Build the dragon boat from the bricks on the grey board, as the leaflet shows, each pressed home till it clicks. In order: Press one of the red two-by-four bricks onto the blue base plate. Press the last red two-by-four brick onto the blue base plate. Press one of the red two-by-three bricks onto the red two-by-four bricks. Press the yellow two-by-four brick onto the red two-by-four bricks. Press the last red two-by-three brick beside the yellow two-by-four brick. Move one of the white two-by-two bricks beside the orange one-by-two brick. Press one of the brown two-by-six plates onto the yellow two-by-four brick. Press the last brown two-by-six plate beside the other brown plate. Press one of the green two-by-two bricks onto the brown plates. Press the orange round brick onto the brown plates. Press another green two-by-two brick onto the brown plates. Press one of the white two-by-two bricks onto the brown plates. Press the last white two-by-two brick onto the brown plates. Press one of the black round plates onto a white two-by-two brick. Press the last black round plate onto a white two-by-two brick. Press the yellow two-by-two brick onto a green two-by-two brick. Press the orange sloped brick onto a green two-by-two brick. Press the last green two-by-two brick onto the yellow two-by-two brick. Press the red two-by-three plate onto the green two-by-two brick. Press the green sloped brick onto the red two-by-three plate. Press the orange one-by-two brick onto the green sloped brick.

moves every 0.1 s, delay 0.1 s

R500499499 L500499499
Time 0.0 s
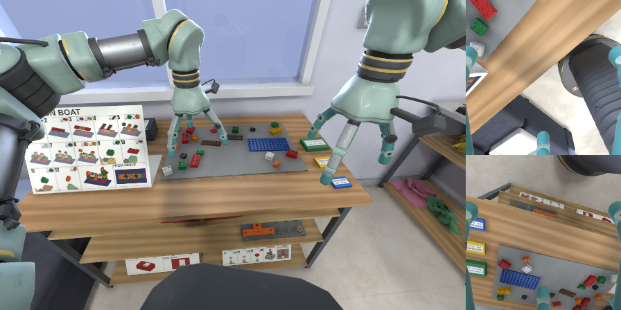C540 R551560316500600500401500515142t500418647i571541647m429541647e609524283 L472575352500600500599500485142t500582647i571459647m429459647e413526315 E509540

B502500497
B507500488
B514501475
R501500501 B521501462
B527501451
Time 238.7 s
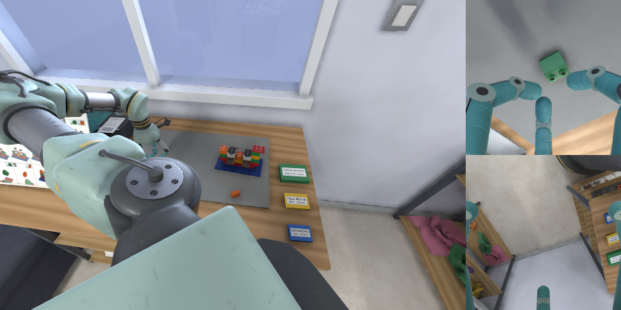C546 R604558243500600500449500586142t500418647i571541647m429541647e616522177 L419637376500600500597500476019t500535637i508496637m492496637e395545318 E559546

Lt500501501i498501502m503501502
Li500500503m501500503
Lt500501501i501499504m499499504
Li501499504m498499504
L500499499t500501502i502498504m497498504
L499505499t500502502i503497504m497498504
L499512499t500503503i503498503m497498503
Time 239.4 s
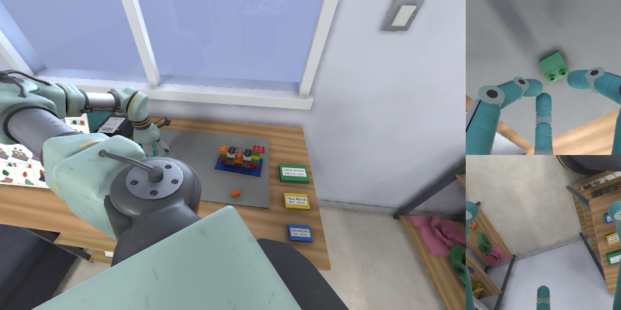C546 R604558243500600500449500586142t500418647i571541647m429541647e616522177 L419637376500600500597500476022t500537640i509495644m491495644e395545319 E559546

L498519499500499499500t500504503
L499522500t500505503
L499520499t500505503
L500515499501500500500t500505503
L500508499t500506502
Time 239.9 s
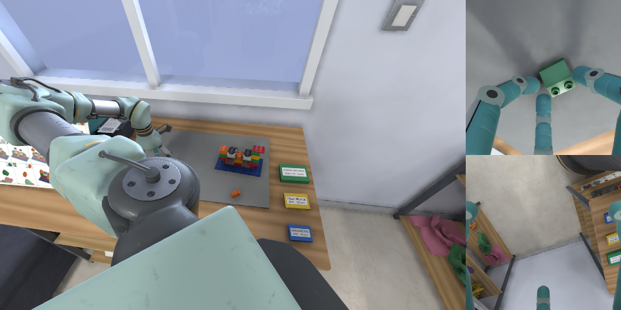C546 R604558243500600500449500586142t500418647i571541647m429541647e616522177 L419646376500600500597500477031t500544645i511493647m488494646e397549321 E559546

hold
hold
hold
hold
Lt500484501i499501500m501501500
hold
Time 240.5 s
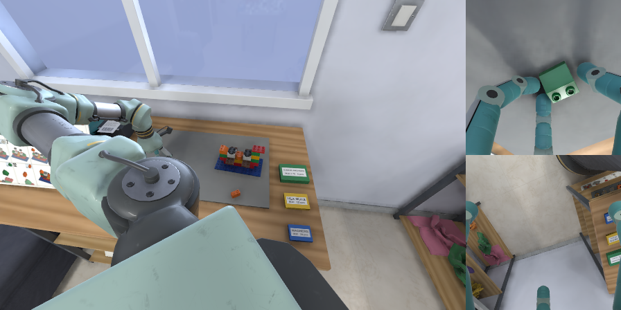C546 R604558243500600500449500586142t500418647i571541647m429541647e616522177 L419647376500600500597500477034t500548646i511493647m488494646e397549321 E559546

Lt500484500
Lt500483498m501501500
L499499498t500482497i498503499m502502500
Li497505498m503505499
Li497510497m504509498
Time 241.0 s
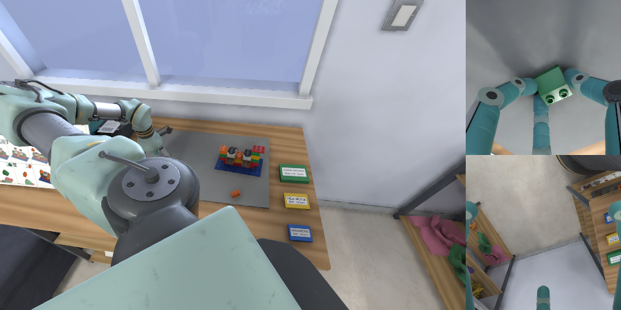C546 R604558243500600500449500586142t500418647i571541647m429541647e616522177 L419647376500600500597500477025t500533648i511490648m489490648e397549321 E559546

Li496514496m504514497
Li495517494m504517495
hold
hold
L501490499e499498498
L502480499e498493496
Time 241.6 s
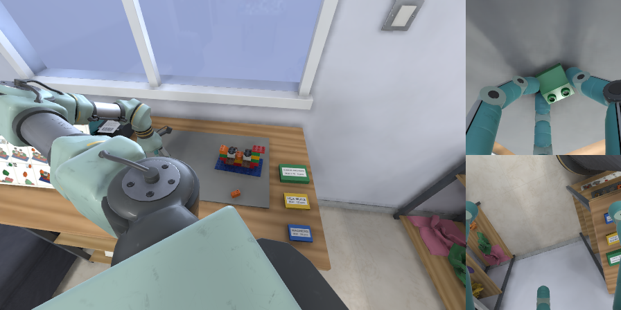C546 R604558243500600500449500586142t500418647i571541647m429541647e616522177 L419647376500600500597500477024t500535649i511493647m490493648e397549321 E559546

L506471499500501500500e498487495
L514468498500503500500e500486498
L529470498500510500500e505487506
L543474498500518501500e508489511
L555476498500525501500
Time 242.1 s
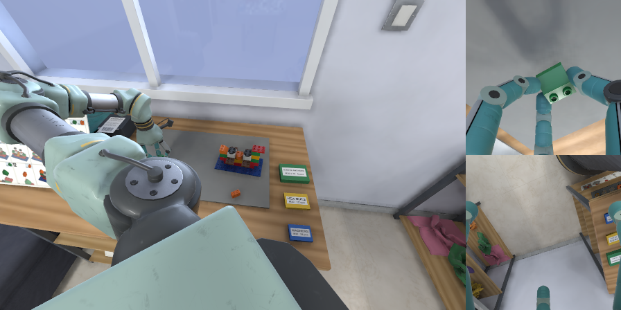C546 R604557243500600500449500586142t500418647i571541647m429541647e616521177 L423636376500600500596500473024t500537649i511495647m490495648e396545320 E559546

L561476499500528500500
L564476498500530500500
L565476498500530500500
L565477497500530500500e524502530
L565477497500530500500e529506533
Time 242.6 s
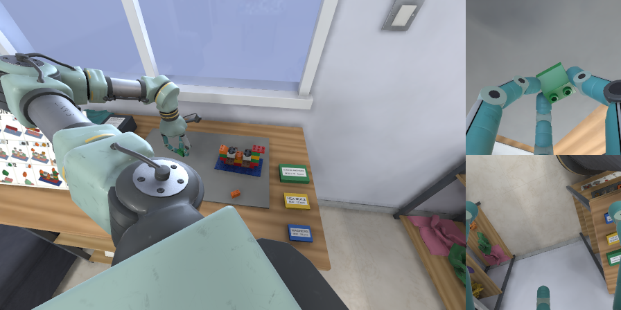C546 R604558243500600500449500586142t500418647i571541647m429541647e616521177 L448627376499600501578501438024t500537649i511495647m490495648e403541329 E559546

L566479497500530500500e531511534
L567481497500531500500e536514536
L567483498500531500500
L568485498500531500500
L568488498499530500500
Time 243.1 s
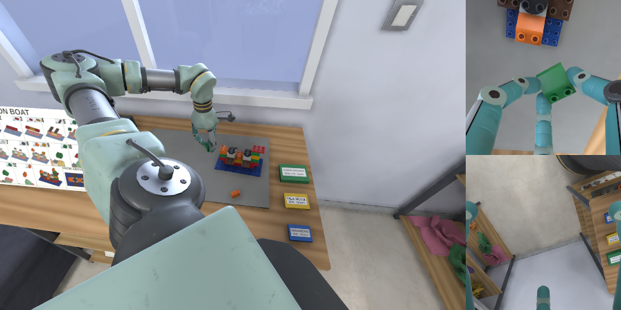C546 R604558243500600500449500586142t500418647i571541647m429541647e615522177 L480618375499600501539501408024t500537649i511495647m490495648e420546346 E559546

L568489497500530500500
L567490497500529500500
L565491497500529500500
L558493498500525500500
L548497498500521500500
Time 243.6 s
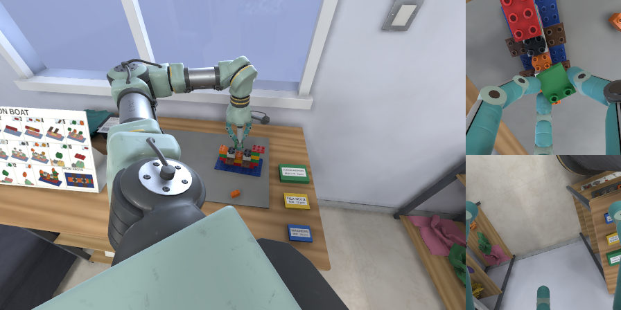C546 R604558243500600500449500586142t500418647i571541647m429541647e615521177 L506614375499600500500500400024t500537649i511495647m490495648e438555357 E559546

L534502498500514500500
L522507498500508500500
L511506498501504500500
hold
hold
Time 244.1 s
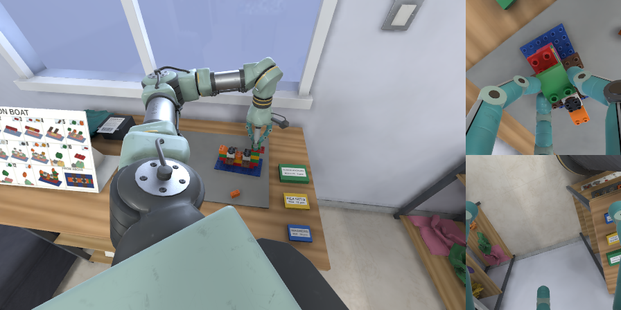C546 R604558243500600500449500586142t500418647i571541647m429541647e615521177 L520616375499600500479500402024t500537649i511495647m490495648e451561361 E559546

hold
L500500501497499502500
L500501503494498504500
L500503503494498505500
L500504502495499504500
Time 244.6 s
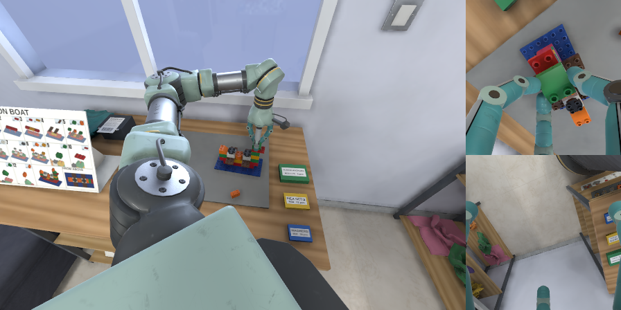C546 R604558243500600500449500586142t500418647i571541647m429541647e615521177 L521616375497600498479497402024t500537649i511495647m490495648e453561362 E559546

hold
hold
hold
L500499499
L500500499
L500501499
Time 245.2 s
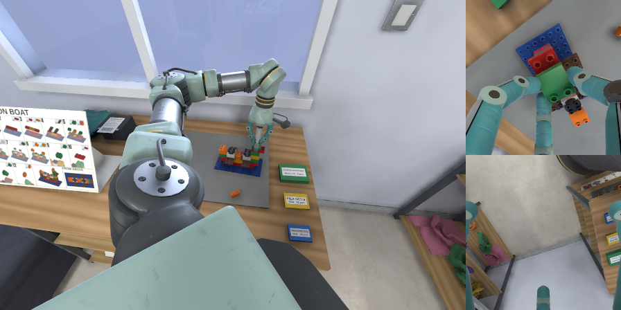C546 R604558243500600500449500586142t500418647i571541647m429541647e615521177 L521618376494600493480492402024t500537649i511495647m490495648e456562362 E559546

L499502499
L500501498
hold
L500500499
L499500500
hold
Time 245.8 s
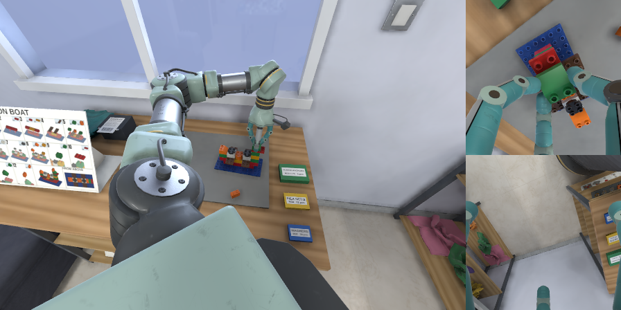C546 R604558243500600500449500586142t500418647i571541647m429541647e615521177 L521619376494600493480492402024t500537649i511495647m490495647e456562362 E559546

L498500499
L498500498
L499500497
L500500497501500501500
L501500498
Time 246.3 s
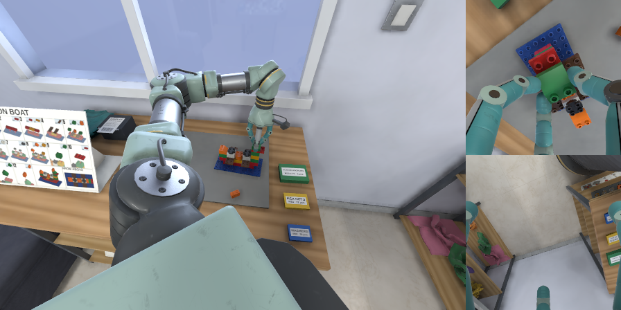C546 R604558243500600500449500586142t500418647i571541647m429541647e615521177 L520619376494600494480492402024t500537649i511495647m490495647e456562362 E559546

L500503499
L499505499500500500500
L499507499
L499509499
L499511499
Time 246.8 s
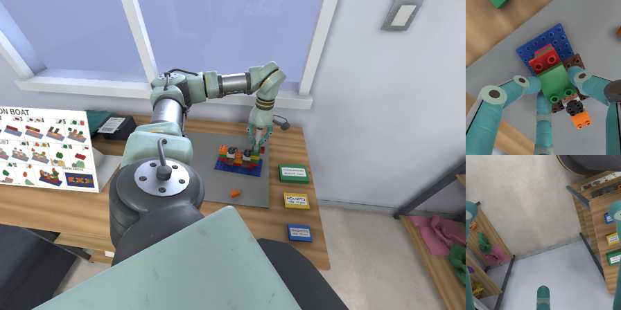C546 R604558243500600500449500586142t500418647i571541647m429541647e615521177 L521620376493600494480492402024t500537649i511495647m490495647e456563362 E559546

L499510499
L499510499
hold
L499507499
L499504498i502497502m498497500
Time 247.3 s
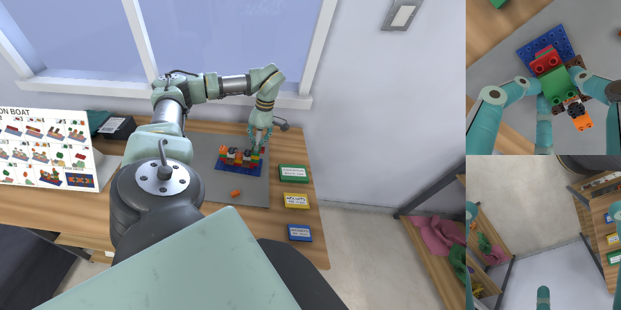C546 R604558243500600500449500586142t500418647i571541647m429541647e615522178 L521621377494600493480492402022t500538649i509496646m491496647e456563363 E559546

L499502498i503495503m498495500
L499500499i504494503m497495500
Lm496499500
Li504506500m496506500
Li504512499m497513500
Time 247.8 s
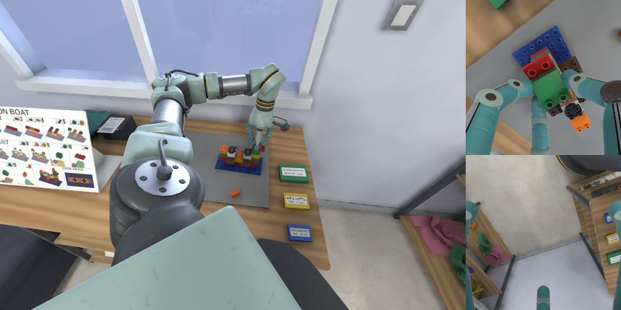C546 R604558243500600500449500586142t500418647i571541647m429541647e615521177 L521621376493600494480492402026t500530648i510487648m489488646e456563362 E559546

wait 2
Li498510497m501509499
Lt500506499i508499499m491498500
Lt500515499m492499499
Lt500514498i508499499
Lt500516498i509495500m493496499
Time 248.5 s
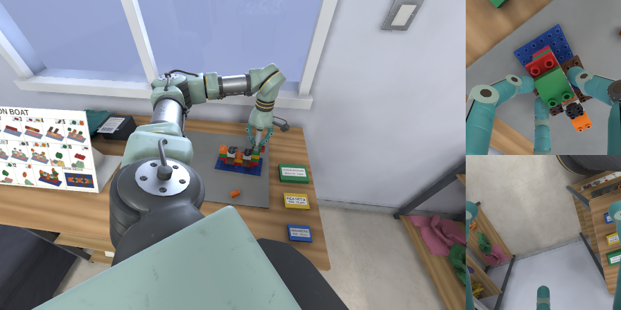C546 R604558243500600500449500586142t500418647i571541647m429541647e615521177 L521621376493600494480492402037t500541648i516489647m484489646e456563362 E559546

Lt500502500i505496501m494495501
Lt500495501i503498501m496497501
Lt500491500i501500500
Lt500493500m499501500
hold
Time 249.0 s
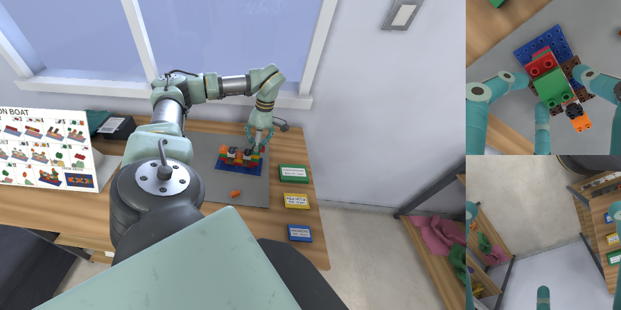C546 R604558243500600500449500586142t500418647i571541647m429541647e615521177 L520621376493600494480492402047t500543647i522486647m478485647e456563362 E559546

Lt500498500
hold
Li501501500
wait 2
L499490498t500498493i508495490m492496490
L499481498t500493489i505497486m495498486
L498474495t500492487
L495473491500499500500t500491492i497502494m503502494
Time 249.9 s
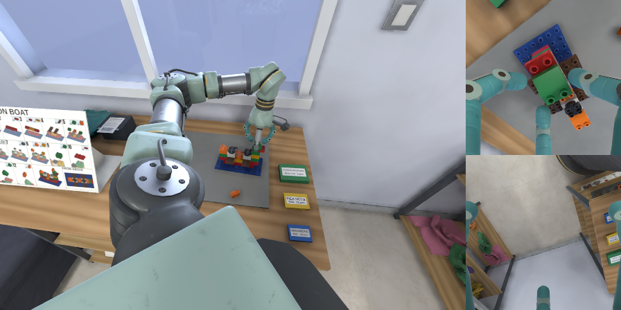C546 R604558243500600500449500586142t500418647i571541647m429541647e615521177 L520619376493600494480492402048t500537641i526485639m475485639e456562362 E559546

L490478482501496500500t500494496i498501498m501500498
L484484473502491500500i496502499m504502499
L478490463502486499500t500497499
L475495457502482499500t500503502i493504497m507504497
L474503456502481499500t500502501i499501500m501501500
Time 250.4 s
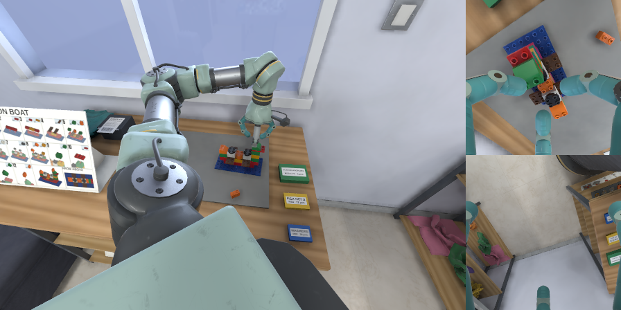C546 R604558243500600500449500586142t500418647i571541647m429541647e615521177 L516611368494600495488495401038t500527633i524486633m477486633e450559361 E559546

L476512459502480499500t500499499
L478523462502480499500
L480532464502479498500
L480537465502479498500
L481538467502479498500t500499500
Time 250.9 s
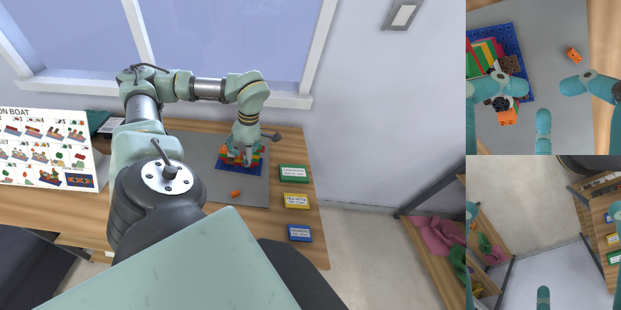C546 R604558243500600500449500586142t500418647i571541647m429541647e615521177 L506617352497600498517498402035t500527632i522487633m478487632e438556357 E559546

L483535471502481498500
L486531476501485498500
L490525482501490499500
L493518488
L497510493500498499500
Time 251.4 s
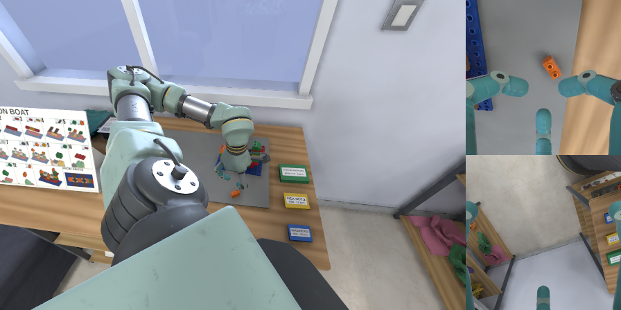C546 R604558243500600500449500586142t500418647i571541647m429541647e615521177 L499633340500600500542500409035t500526632i522487633m478487632e434556355 E559546

L498504497
hold
hold
hold
hold
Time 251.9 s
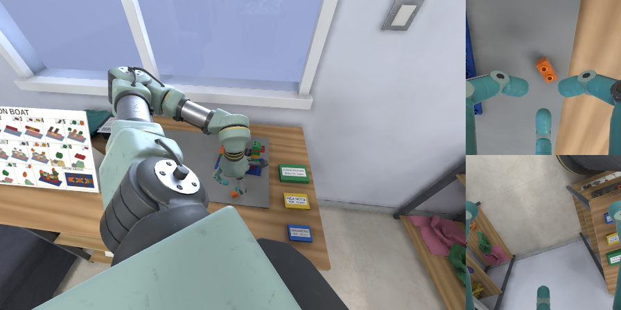C546 R604558243500600500449500586142t500418647i571541647m429541647e615521177 L499636339500600500543499410035t500526632i522487633m478487632e433556355 E559546

hold
L500499499
L500499500
hold
L500499499
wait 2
Lt500491501i494503502m506504502
hold
Lt500493501i494503502m506503502
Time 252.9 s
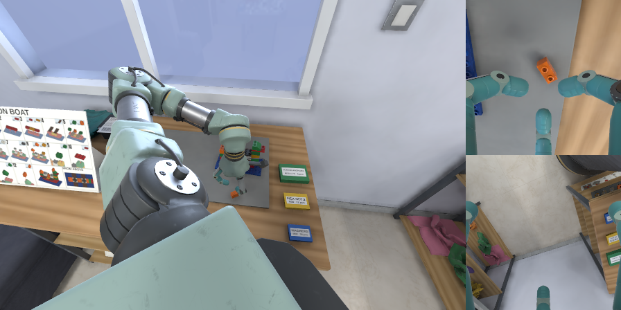C546 R604558243500600500449500586142t500418647i571541647m429541647e615521177 L499636339500600500543499410033t500524633i522488633m479488633e433556355 E559546

Lt500498502i494504502m507503502
Li494504502m507503502
Li493504502m507504502
Lt500501501i496502502m503502502
Lt500501501i499500503m500500503
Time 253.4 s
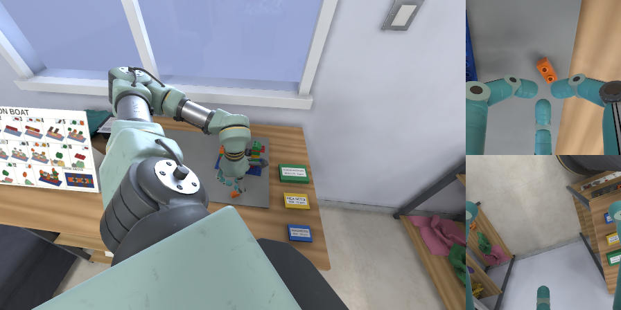C546 R604558243500600500449500586142t500418647i571541647m429541647e615521177 L499636339500600500543499410013t500517635i512494637m489494637e433556355 E559546

Lt500501502i502499504m497499504
Li503498504m497498504
Li503498504m497498504
Lt500501501i503498504m497498504
Li504498504m496498504
L500500499t500503503i503498503
L500505499t500507507m498499502
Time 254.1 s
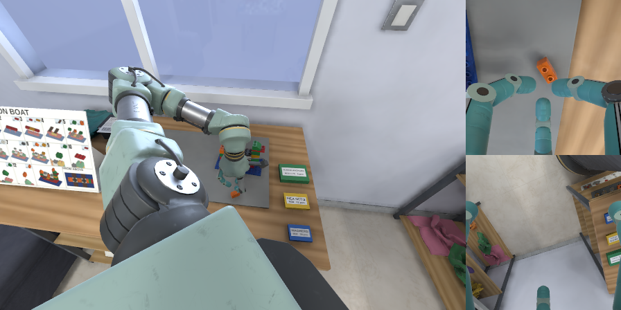C546 R604558243500600500449500586142t500418647i571541647m429541647e615521177 L499636339500600500543499410021t500519638i516491645m484491645e433556355 E559546

L500512499501499501500t500509508
L499519499
L499522499
L499520499
L499515499
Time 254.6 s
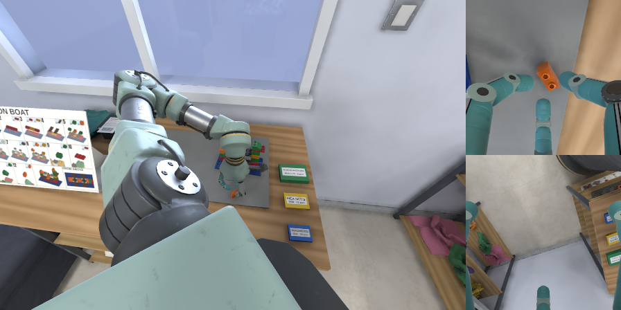C546 R604558243500600500449500586142t500418647i571541647m429541647e615521177 L499641339499600500544501410030t500529647i518490646m482489647e435559355 E559546

L500508499
L500503499
hold
hold
hold
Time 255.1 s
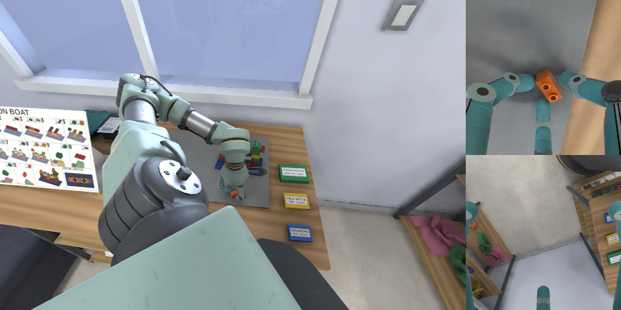C546 R604558243500600500449500586142t500418647i571541647m429541647e615521177 L499646339499600500544501410030t500529647i518490646m482489647e436561356 E559546

Lt500489501i494504500m506504500
hold
Lt500487500
Lt500490499i497502500m504502500
Lt500485496i496503499m505503499
Lt500481493i494505498m507505497
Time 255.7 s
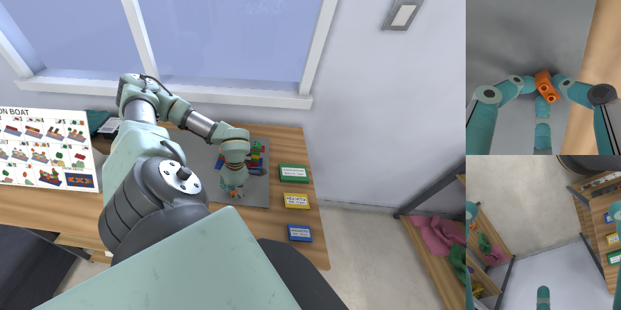C546 R604558243500600500449500586142t500418647i571541647m429541647e615521177 L499646339500600500544501410018t500518649i514490648m487490648e436561356 E559546

Lt500479490i492508496m508509495
Lt500478488i491512495m508513494
Lt500479487i491516493m507516493
Lt500481488i491519492m507518493
hold
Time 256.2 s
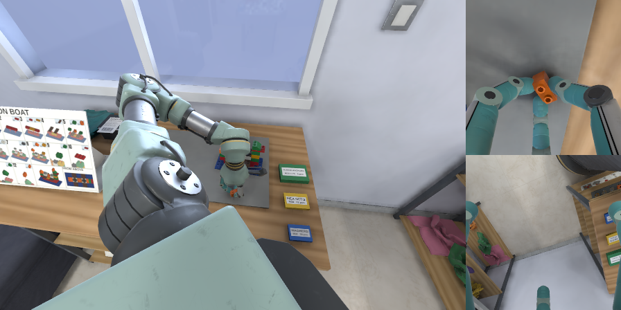C546 R604558243500600500449500586142t500418647i571541647m429541647e615521177 L499646339500600500544501410016t500515648i513489648m488489648e436561356 E559546

hold
L499489498
L500477500
L503462505500496500500
L507453511500490500500
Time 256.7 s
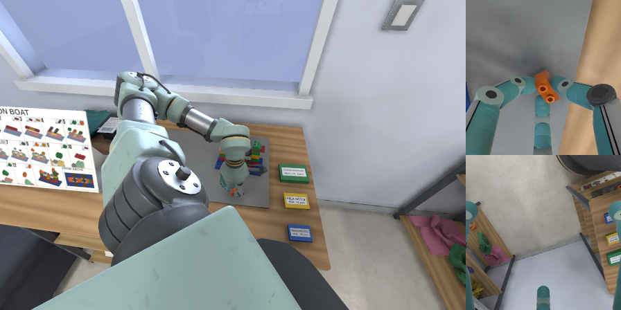C546 R604558243500600500449500586142t500418647i571541647m429541647e615521177 L499642339500600500544501410015t500517648i512491648m487491648e435560355 E559546

L512447520500480500500
L517445529500471500500
L520445536500465500500
L522448539500463500500
L525455542501463500500
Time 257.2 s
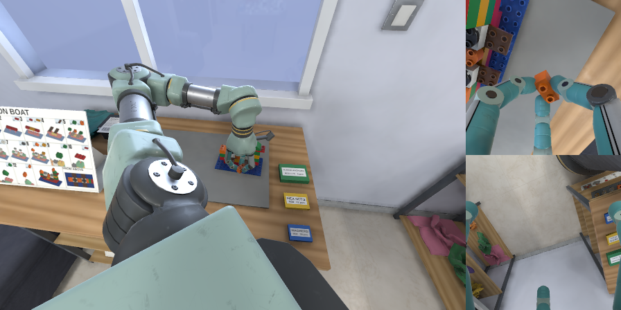C546 R604558243500600500449500586142t500418647i571541647m429541647e615521177 L505620351500600500573500431015t500517648i512491648m487491648e435555356 E559546

L526464544501464500500e531506513
L525476543501468501500
L522486539501474501500
L517498529501482501500
L511505519501490500500
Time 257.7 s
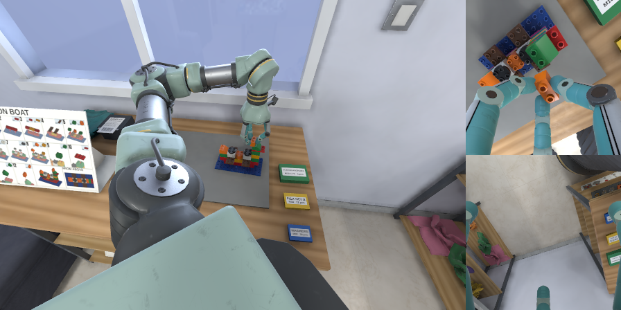C546 R604558243500600500449500586142t500418647i571541647m429541647e615521177 L515608369499600500596501472015t500517648i512491648m487491648e446558360 E559546

L505506509
hold
hold
hold
L500502500500498502500
L499505502500497505500
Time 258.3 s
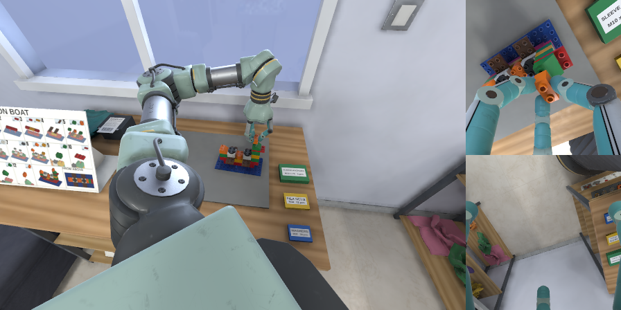C546 R604558243500600500449500586142t500418647i571541647m429541647e615521177 L518610373499600501598501478015t500517648i512491648m487491648e449559361 E559546

hold
hold
hold
hold
hold
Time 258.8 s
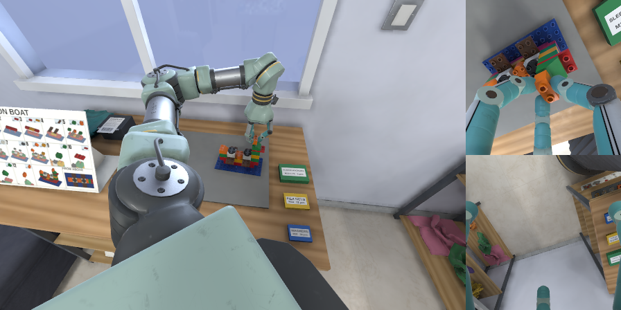C546 R604558243500600500449500586142t500418647i571541647m429541647e615521177 L517612374494600500598506481015t500517648i512491648m487491648e451560361 E559546

hold
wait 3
L499500498499500500500
L499501498
hold
L500501499
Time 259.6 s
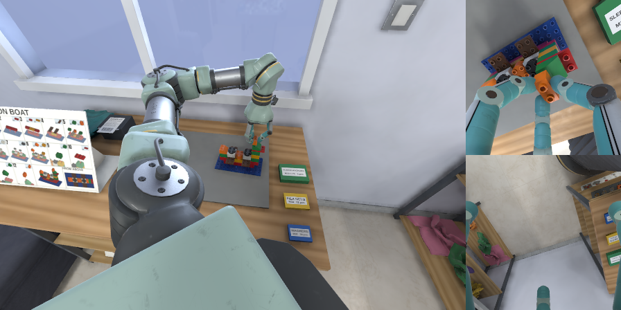C546 R604558243500600500449500586142t500418647i571541647m429541647e615521177 L517612373494600499598506481015t500517648i512491648m487491648e451560361 E559546

L501501499
hold
hold
L499499500
hold
L498499499
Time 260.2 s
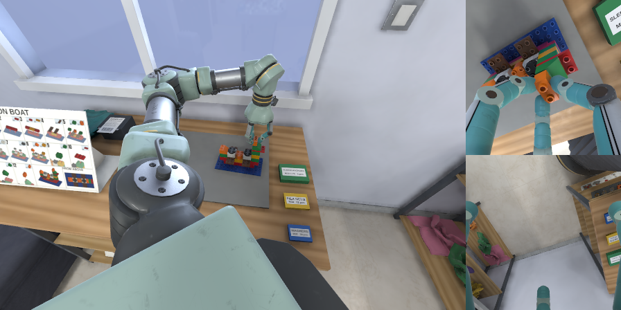C546 R604558243500600500449500586142t500418647i571541647m429541647e615521177 L517613374494600499598506480015t500517648i512491648m487491648e452560361 E559546

L498499498
L499499497
hold
L501500498
L500502499
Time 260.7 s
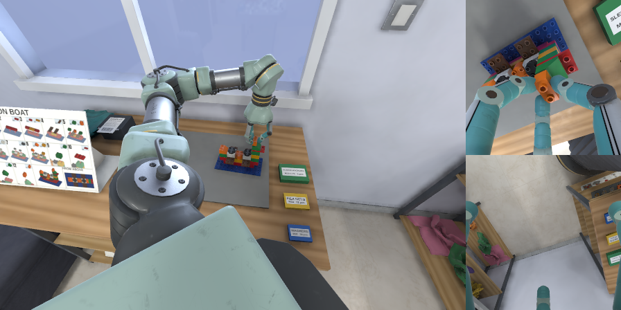C546 R604558243500600500449500586142t500418647i571541647m429541647e615521177 L517613373494600499598505481015t500517648i512491648m487491648e451560361 E559546

L500504499
L499506499
L499507499
hold
Lt500494498i499503498m502504498
